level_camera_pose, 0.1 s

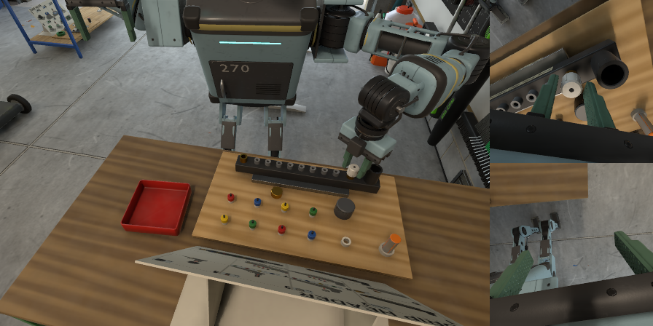R -344 305 714, 0 100 0, -100 0 7, 110. L 270 538 470, 0 100 0, 62 0 -79, 35. Base. Camera 629, -1 74 67, 100 1 0
R414576429500600500400500507110 L568634367500600500562500421035 B500500500

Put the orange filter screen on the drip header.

hold
